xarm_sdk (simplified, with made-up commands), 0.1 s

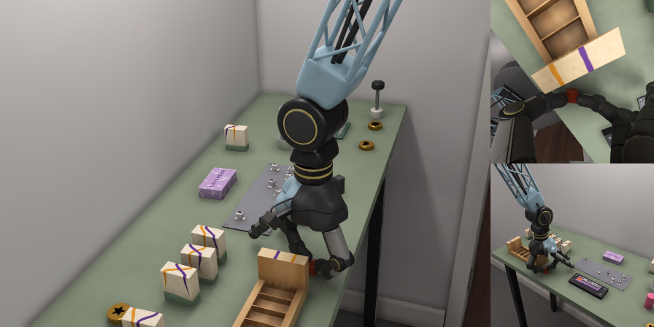R 580 -85 17, 0 0 -100, 70 -72 0, 12, tips 0 -19 158, 30 126 156, 0 16 160, -30 123 159. Camera 563 624 606, 15 -87 -48, -99 -13 -7
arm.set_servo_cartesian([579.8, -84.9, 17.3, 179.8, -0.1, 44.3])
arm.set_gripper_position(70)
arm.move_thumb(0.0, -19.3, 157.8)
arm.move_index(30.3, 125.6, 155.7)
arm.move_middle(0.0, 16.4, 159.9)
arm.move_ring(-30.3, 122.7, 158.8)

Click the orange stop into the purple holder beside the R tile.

arm.set_servo_cartesian([579.8, -101.6, 34.4, 180.0, 0.3, 48.6])
arm.set_gripper_position(0)
arm.move_thumb(0.0, -14.5, 155.4)
arm.move_index(30.3, 125.7, 155.6)
arm.move_middle(0.0, 8.7, 156.3)
arm.move_ring(-30.3, 124.2, 157.4)
